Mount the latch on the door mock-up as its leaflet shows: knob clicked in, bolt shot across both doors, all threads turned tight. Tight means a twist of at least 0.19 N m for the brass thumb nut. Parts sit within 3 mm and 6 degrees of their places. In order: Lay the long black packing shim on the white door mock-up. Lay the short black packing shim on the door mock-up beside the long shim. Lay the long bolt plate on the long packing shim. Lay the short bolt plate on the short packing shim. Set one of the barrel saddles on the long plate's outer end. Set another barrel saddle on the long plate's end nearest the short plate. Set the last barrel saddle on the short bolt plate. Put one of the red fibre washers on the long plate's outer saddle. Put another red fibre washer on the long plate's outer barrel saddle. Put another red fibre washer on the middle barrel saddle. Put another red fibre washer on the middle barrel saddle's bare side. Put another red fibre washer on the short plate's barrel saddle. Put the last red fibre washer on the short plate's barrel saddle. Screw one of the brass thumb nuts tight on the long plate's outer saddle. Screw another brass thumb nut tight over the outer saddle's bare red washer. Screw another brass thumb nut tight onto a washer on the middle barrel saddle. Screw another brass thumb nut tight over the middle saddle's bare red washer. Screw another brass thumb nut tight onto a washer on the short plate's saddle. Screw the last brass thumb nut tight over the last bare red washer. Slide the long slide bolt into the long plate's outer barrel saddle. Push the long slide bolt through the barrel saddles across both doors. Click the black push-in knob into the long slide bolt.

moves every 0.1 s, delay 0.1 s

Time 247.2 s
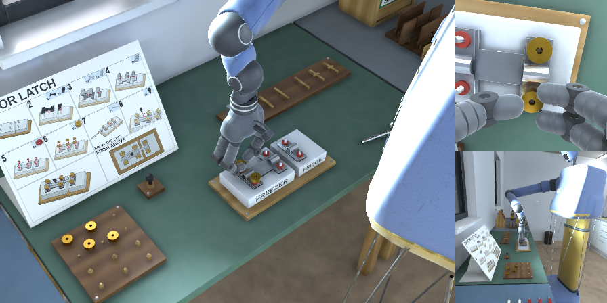C545 R510762501500600500426500433011t500481659i515515661m485516661e560641588

hold
Rt500511494i500491496m500490495
Rt500501500i500499500m500499500
Rt500499500i500501500m500501500
Rt500497500i500503500m500503500
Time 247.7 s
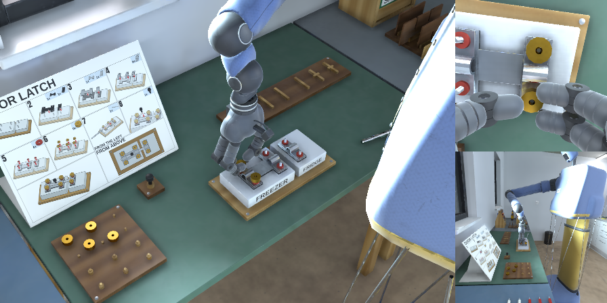C545 R510762501500600500426500433012t500481660i515514661m485516661e561641588

Rt500496500i500505500m500505500
Rt500496500i500506500m500505500
Rt500498499m500503499
Rt500500499
